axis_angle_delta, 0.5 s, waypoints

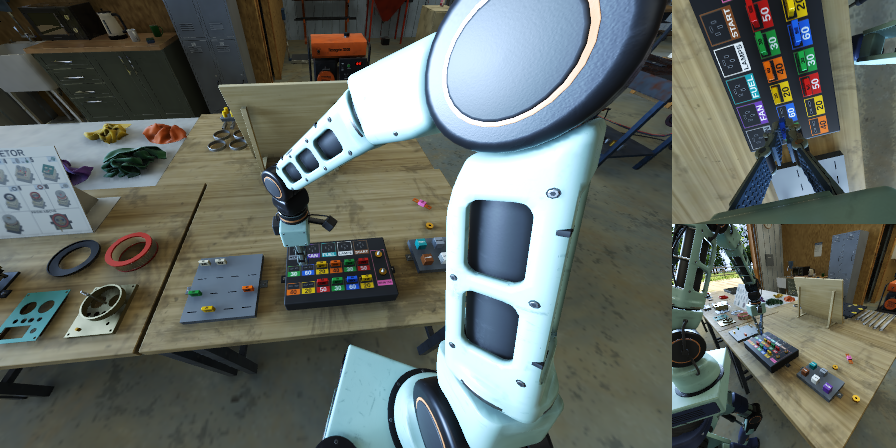R 280 350 110, 0 0 -100, -92 -40 0, 7. Base. Camera -7 158 657, 61 20 -77, 31 -95 0

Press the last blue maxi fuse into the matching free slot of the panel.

position: 0.3 -0.8 -1.7; rotation: 0.92 -0.18 -0.35 0.4; gripper: 0.0
base: 0.0 0.0 0.0
